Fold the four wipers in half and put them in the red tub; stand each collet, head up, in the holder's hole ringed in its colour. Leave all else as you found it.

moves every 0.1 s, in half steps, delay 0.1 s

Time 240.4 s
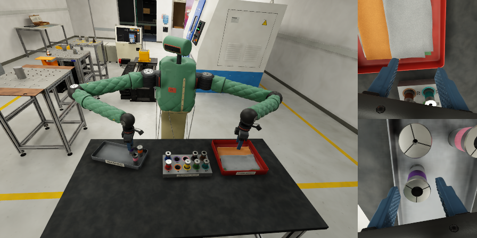C534 R432707465500600500501500400054e326644534 L604675448500600499477499403056e689634541

R499510503
R499504503
R499500503
hold
R501498502
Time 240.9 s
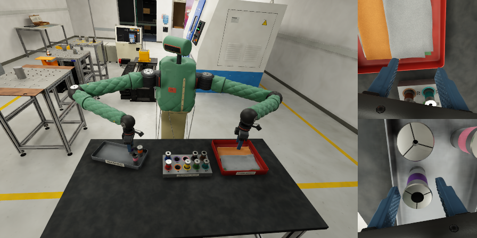C534 R432709465500600500501500400054e326644534 L604675448500600499477499403056e689634541

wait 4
R501498502
hold
hold
hold
R501496502500500500492
hold
hold
R499498503
R499498503500500500460
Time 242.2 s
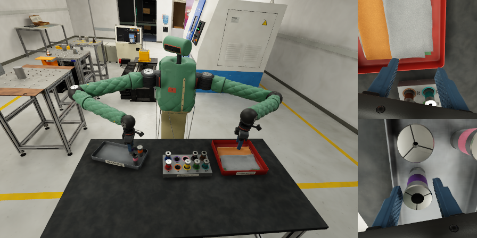C534 R432709465500600500501500400046e326644534 L604675448500600499477499403056e689634541

R499498503500500500460
R501498502500500500490
R501498502500500500490
R501498502500500500490
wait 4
R499488503
R499474503
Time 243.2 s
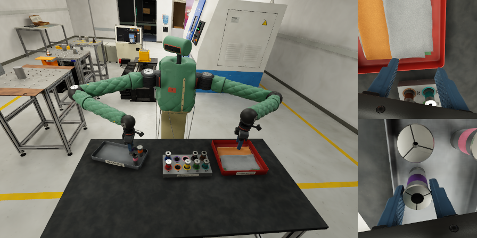C534 R432709465500600500501500400036e326644534 L604675448500600499477499403056e689634541

R501458502
R501448502
R501434502
R503422501e505478487
R507416501e509474481
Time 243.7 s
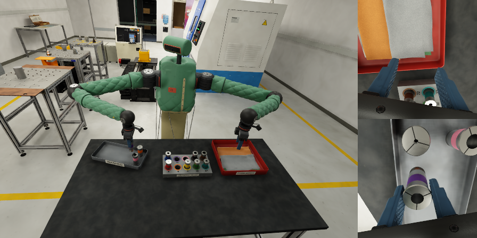C534 R432697465500600500501500400036e326640534 L604675448500600499477499403056e689634541

R519418498e514478469
R547430492e531484442
R577446485e549490414
R594466483500498500500e561496402
R596484484e564504405
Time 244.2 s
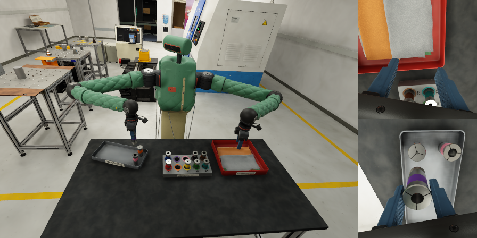C534 R444680463500600500501500400036e335636519 L604675448500600499477499403056e689634541

R592492484500498500500e568506409
R592494484e568506414
R593496486e574506416
R594496485499498498500
R594498483
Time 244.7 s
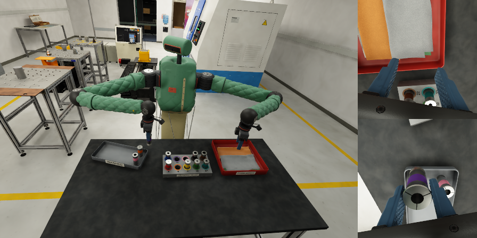C534 R469679458500600500502500400036e353636498 L604676448500600499477499403056e689635541

R592496484500498500500
R590498485
R592498484e586500434
R592502484 Le496498491
R592510484
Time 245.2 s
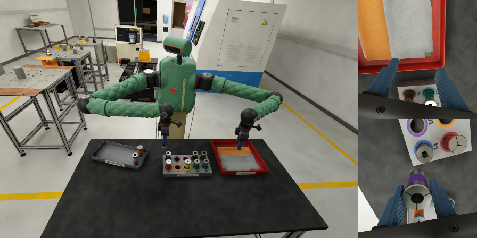C534 R494680454499600501503501400036e374636481 L604676447500600500477500403056e689635541

R580522487
R562538491
R534542493
R514542498
R503540501
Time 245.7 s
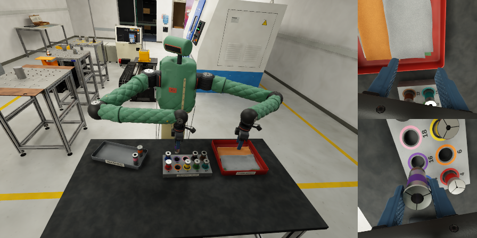C534 R511688451499600501503501400036e387641475 L604676447500600500477500403056e689634541

R499542503
R499534503
R499526503
R499512503
hold
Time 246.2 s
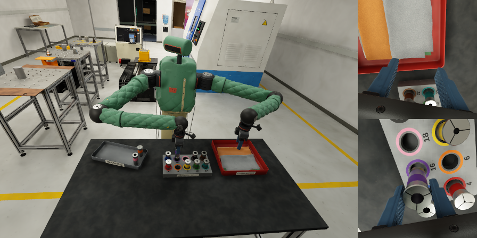C534 R511698451500600501504501400036e387646475 L604676448500600499477499403056e689634541

hold
hold
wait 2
R496496502
hold
hold
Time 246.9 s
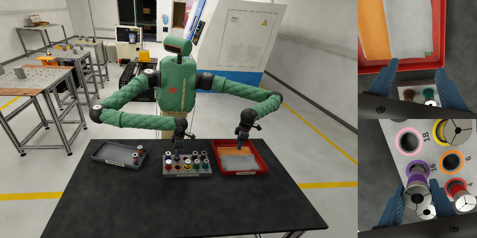C534 R511698451500600500503501400036e387646475 L604676448500600499477499403056e689634541

hold
R499498503
R498502501
R498506501
R496508502
R497510503
R499514503
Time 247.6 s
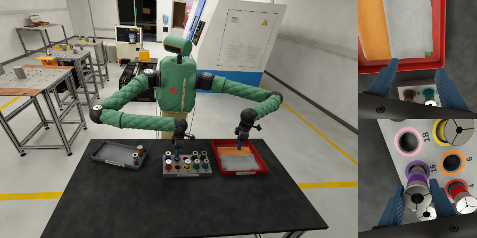C534 R511701451500600500503500400036e387648475 L604676448500600499477499403056e689634541

R499516503
R499516503
R497516503
R496514502
R496512502
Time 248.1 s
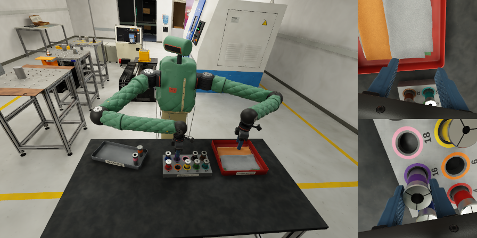C534 R511706451500600501503501400036e387651476 L604676448500600499477499403056e689634541

R499508503
R499506503
R499504503
hold
hold
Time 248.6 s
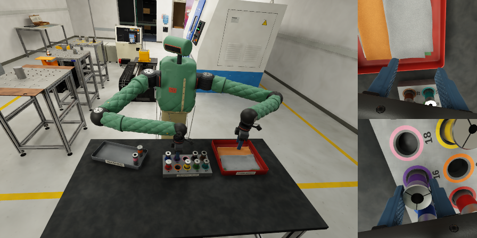C534 R511708451500600500503500400036e387652476 L604676448500600499477499403056e689634541

R498498501500498500512
hold
hold
R497498503
R497498503
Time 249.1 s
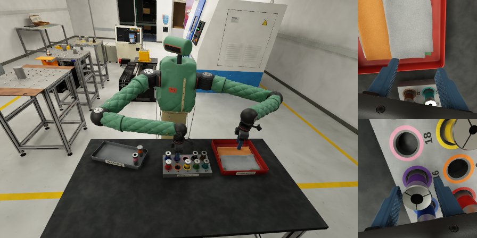C534 R511708451499600500504500400048e387652476 L604676448500600500477499403056e689634541

hold
hold
R499482503
R499464503
R496442502e504472494
R487428501e498466496
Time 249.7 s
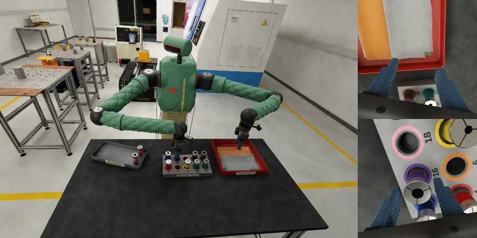C534 R511702451499600500504500400048e387649476 L604676447500600499477499403056e689634541

R457430498e470466512
R423446496500500500505e441474529
R403468494e429488541
R396486493500496500500e421494549
R397496492500488500500
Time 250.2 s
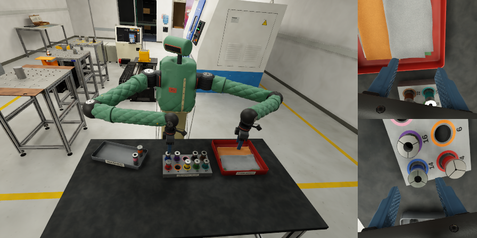C534 R492691449500600500505500400053e371642484 L604675448500600499477499403056e689634541

R394498494500482500500
R394500494500480500500
R394500494500480500500
R398500494500484500500e439498559
R398504494500488500500e442496560
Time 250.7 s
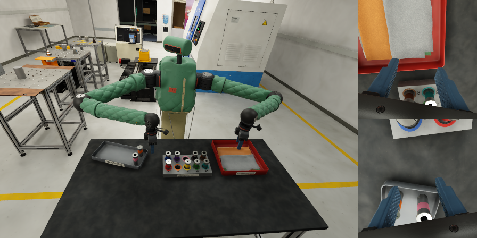C534 R465691446500600500522500402053e351641501 L604676448500600499477499403056e689634541

R403514494e449498556
R409524493
R428530496
R453534499
R476534500
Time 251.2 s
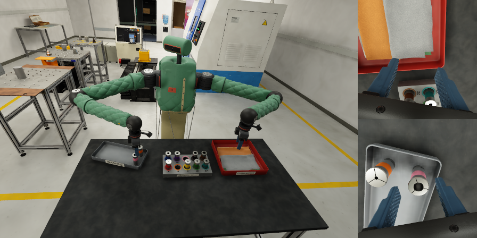C534 R444699444500600500524500403053e339642514 L604675448500600499477499403056e689634541

R489530501
R496526502
R499520503
R501518502500498500500
R499520503
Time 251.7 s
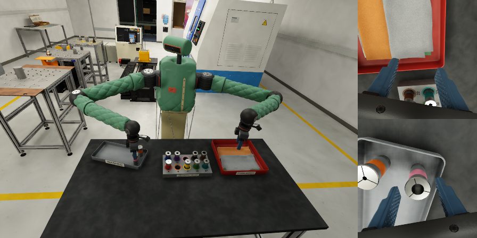C534 R443705444500600500525500403053e339645515 L604676448500600499477499403056e689634541

R499518503
R499514503
R500508500
R498504501
R499500503
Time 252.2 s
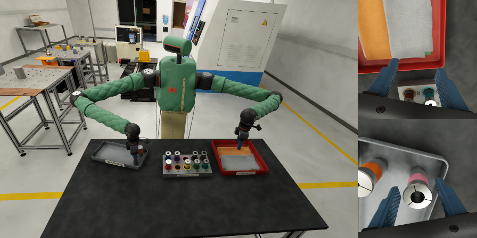C534 R443709444500600500525500403053e339646515 L604676448500600499477499403056e689634541

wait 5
R501498502
hold
hold
hold
R499498503500500500492
hold
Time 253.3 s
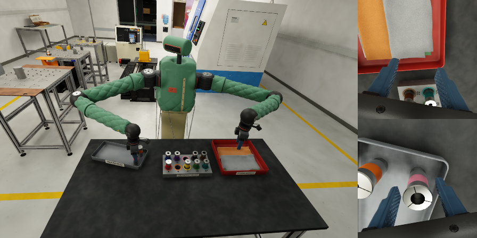C534 R444709444500600500525500403053e339646515 L604675448500600499477499403056e689634541

hold
hold
R498498501500500500460
R498498501500500500460
R499498503498500501490
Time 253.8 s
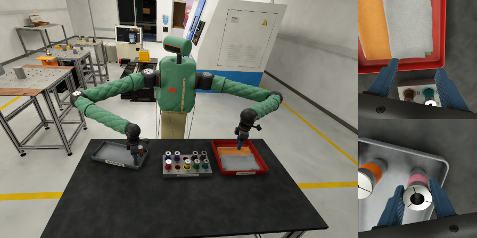C534 R443709444500600501525501403036e339646515 L604675448500600499477499403056e689634541

R501498502498500501490
R499498503500500500490
hold
hold
hold
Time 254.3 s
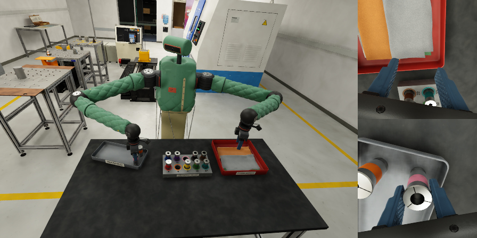C534 R444709444500600500525500403036e339646515 L604676448500600499477499403056e689634541

hold
R499488503
R499476503
R500462500
R500452500e506480489
R501438502
R501428502
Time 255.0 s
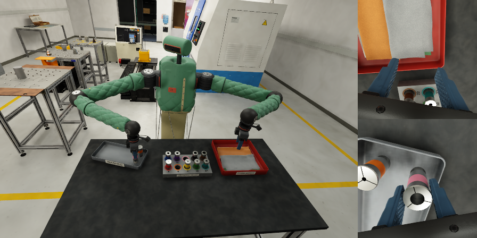C534 R444702444500600500525501403036e339642514 L604675448500600499477499403056e689634541

R503420503
R510418502
R537424505500502500500
R565442508500504500500e543482445
R585462507500506500500e555484433
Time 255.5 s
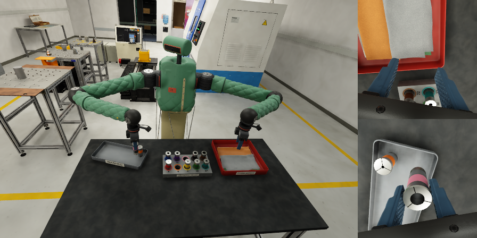C534 R451682445500600500524500403036e343636509 L604675448500600499477500403056e689634541

R592478508500508500500
R593490510500508500500
R590492509499510498500
R588498510499510498500
R588498510500510500500
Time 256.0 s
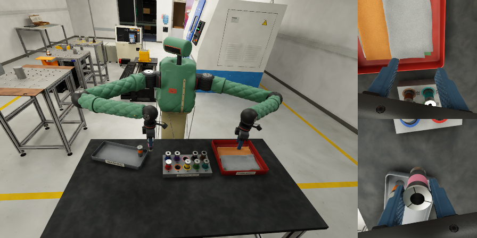C534 R473679447500600500516500401036e358636493 L604676447500600500477500403056e689635541

R593496510500512500500
R593496510500512500500e579500442
R590496509499510498500e579498446
R590496509497508499500
R586500511500506500500
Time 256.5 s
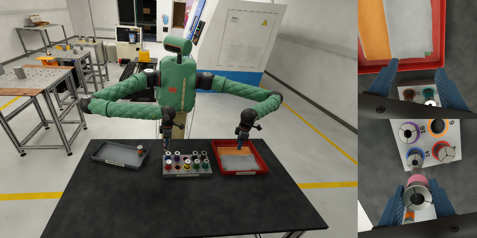C534 R500680450500600500506500400036e378635479 L604676448500600500477500403056e689634541

R586496509500504500500
R588506510
R586516509499502498500e582514462
R570526508e566518472
R549534506e553522480
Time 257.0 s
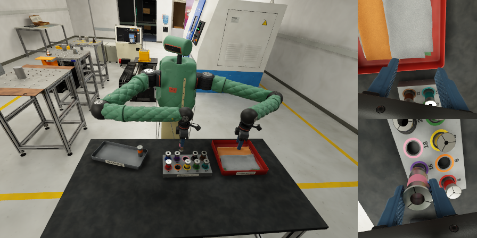C534 R521682452499600500504500400036e398637470 L604676447500600500477500403056e689633541

R525540506
R509540505
R499540503
R499536503
R499532503
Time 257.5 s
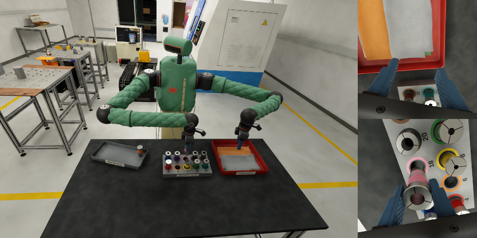C534 R526695452500600500504500400036e401644469 L604675448500600499477499403056e689634541

R499524503
R499512503
hold
hold
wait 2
R498498501
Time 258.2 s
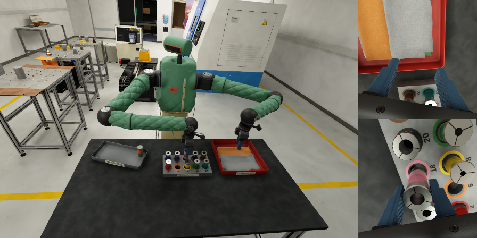C534 R526699452500600500504500400036e401646469 L604676448500600499477499403056e689634541

R496500502
R496504502
R496508502
R496512502
R496514502
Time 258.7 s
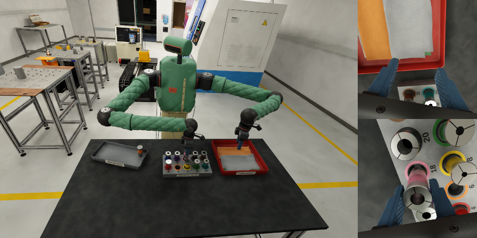C534 R526701452500600500504500400036e401647470 L604676448500600499477499403056e689634541

R499514503
R499512503
R498514501
R496514502
R496514502
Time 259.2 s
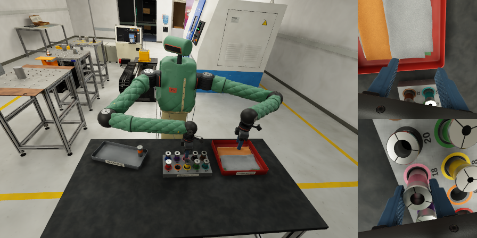C534 R526706452500600500504500400036e401650470 L604676448500600499477499403056e689634541

R498510501
R498506501
R499502503
R499500503
hold
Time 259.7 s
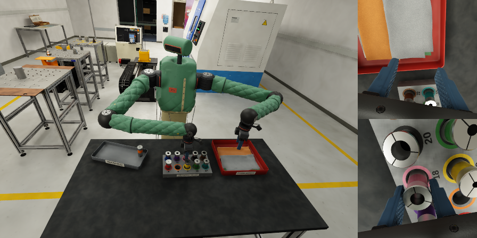C534 R526708452500600500504500400036e401651470 L604676448500600499477499403056e689634541

hold
R496498502500500500512
Re507496497
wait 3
R499496503
hold
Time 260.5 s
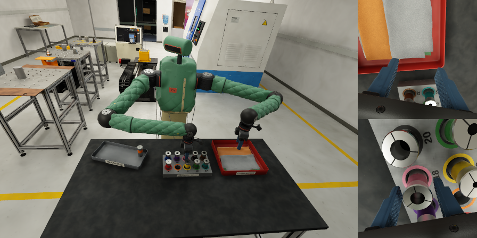C534 R526708452500600500504500400048e401650470 L604676448500600499477499403056e689634541

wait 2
R499482503
R498466501
R496444502
R488432503
R458432508
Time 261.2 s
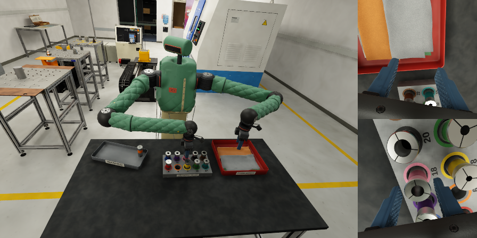C534 R525700452500600500504500400048e400645470 L604676448500600499477499403056e689634541

R424444513500500500506
R402466516e416482537
R396484517
R392496519
R394498518500502500500
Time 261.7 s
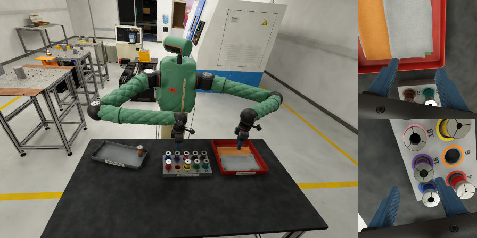C534 R501691455500600500504500400054e378641480 L604675448500600499477499403056e689634541

R393498516
R396500517501502502500e420500561
R394500518501502502500e420494565 Le495506489
R396500517500502500500e422492569
R396502517
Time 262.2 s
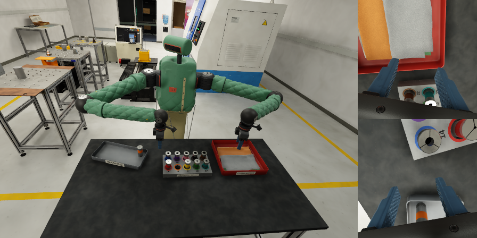C534 R476691458500600500502500400054e353640498 L604676448500600499477499403056e689634541

R399502515500502500500
R406514515
R412524514
R433530511
R458534508
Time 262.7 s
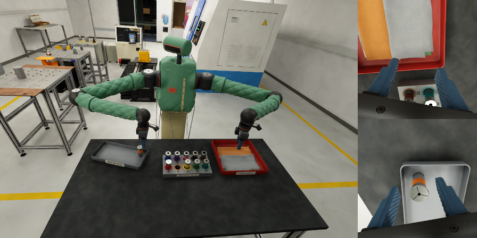C534 R452695461500600500501500400054e337641517 L604675448500600499477499403056e689634541

R480532505
R490530502
R498524501
R499520503e506506493
R499518503e506504493
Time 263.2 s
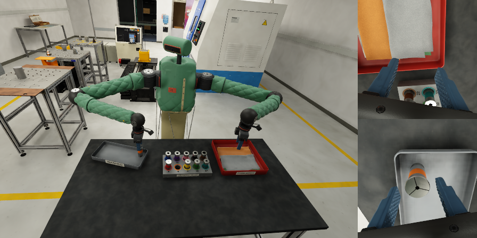C534 R448704462500600500501500400054e335644519 L604676447500600500477500403056e689634541

R499520503
R501518502
R499514503
R499508503
R499506503
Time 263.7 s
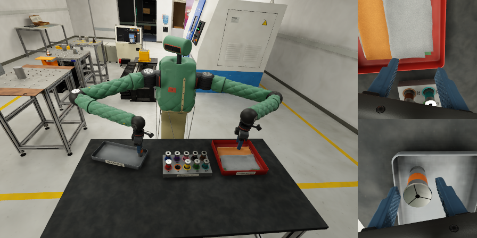C534 R447709462500600500501500400054e335645519 L604676448500600499477500403056e689634541

hold
hold
hold
R498498501500500500491
hold
hold
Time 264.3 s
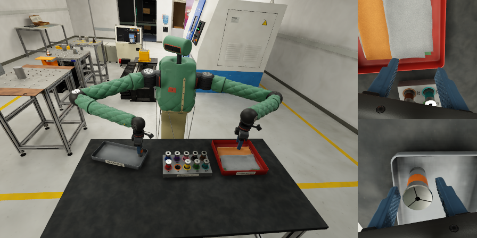C534 R447709462500600500501500400050e335645519 L604675448500600499477499403056e689634541

hold
R501498502500500500460
R501498502500500500460
R499498503500500500490
R499498503500500500490
R499498503500500500490
hold
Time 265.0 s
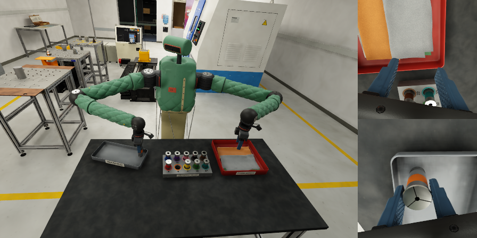C534 R448709462500600500501500400036e335645519 L604675448500600499477499403056e689634541

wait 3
R499486503
R499474503
R501458502
R501444502
R501430502
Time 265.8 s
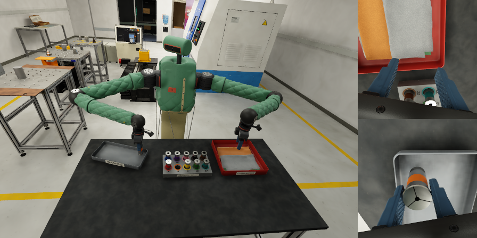C534 R448700462500600500501500400036e335643519 L604675448500600499477499403056e689634541

R501420502e504470489
R507416497e508470483
R518418492e519472469
R546434481e541478441
R573448467
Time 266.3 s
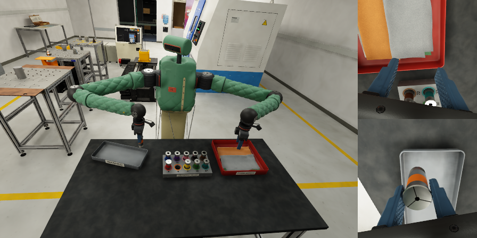C534 R454682459500600500501500400036e339635514 L604675448500600499477499403056e689634541

R585468461500498500500
R584486462
R582494467
R583496466499498498500
R583496464e578498431
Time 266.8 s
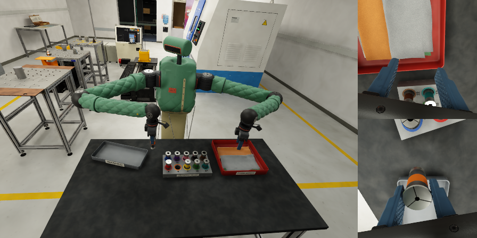C534 R475679450500600501502501400036e357635494 L604676447500600500477500403056e689634541

R584496462497498499500
R585496461498498501500
R584498463500498500500
R584502463
R584508463
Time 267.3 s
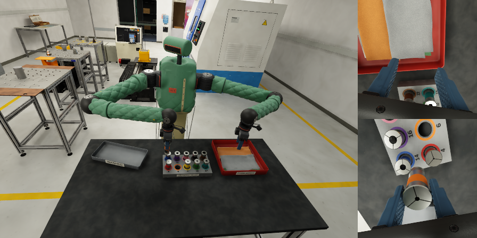C534 R498680440499600501504501400036e379634479 L604676447500600500477500403056e689634541

R575522468
R561534474e566518467
R535542484
R515544493
R500544500
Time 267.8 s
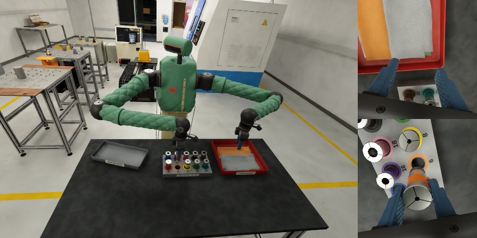C534 R512690434500600501504501400036e392639472 L604676447500600499477499403056e689634541

R498540501
R499532503
R499528503
hold
R497502503
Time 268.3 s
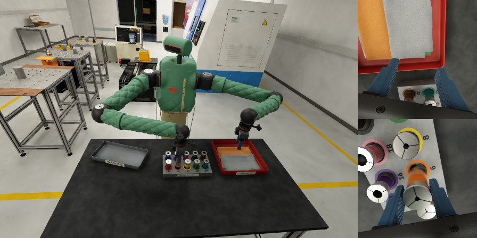C534 R512699433500600500504500400036e392644473 L604676448500600499477499403056e689634541

hold
hold
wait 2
R496494502
hold
hold
